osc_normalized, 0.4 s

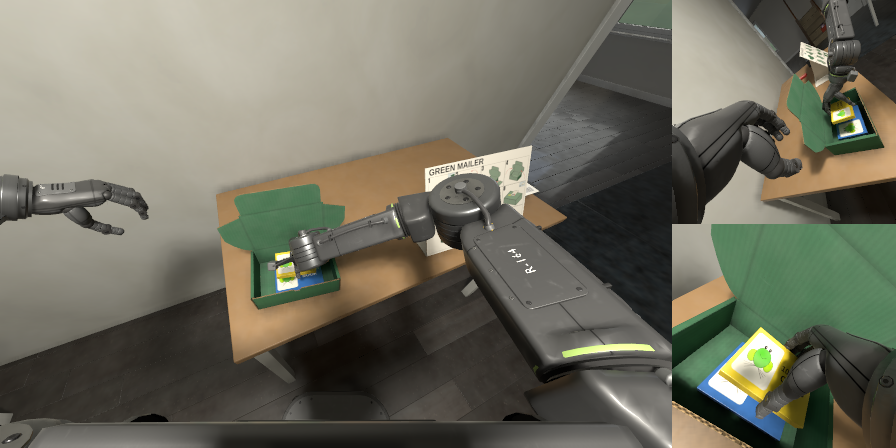R 481 118 99, -4 13 -99, 96 26 0, 76, tips 13 -9 104, 17 79 106, 4 80 105, -10 79 102, -24 75 92. L 416 393 343, 17 -20 -97, -62 74 -26, 36, tips 13 -15 104, 18 -63 105, 4 -63 105, -11 -64 102, -23 -66 92. Base. Head 0 49. Camera 132 3 661, 66 0 -75, 0 -100 0

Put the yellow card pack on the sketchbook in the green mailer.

[0.012, 0.002, -0.261, 0.000, 0.000, 0.000, -0.51, 0.000, 0.000, 0.000, 0.000, 0.000, 0.000, 0.000, 0.000, 0.000, 0.000, 0.000, 0.000, 0.000, 0.000, 0.000, 0.000, 0.000, 0.000, 0.000, 0.000, 0.000, 0.11, 0.000, 0.000, 0.000, 0.000, 0.000, 0.000, 0.000, 0.000, 0.000, 0.000, 0.000, 0.000, 0.000, 0.000, 0.000, 0.000, 0.000, 0.000, 0.000, 0.000]
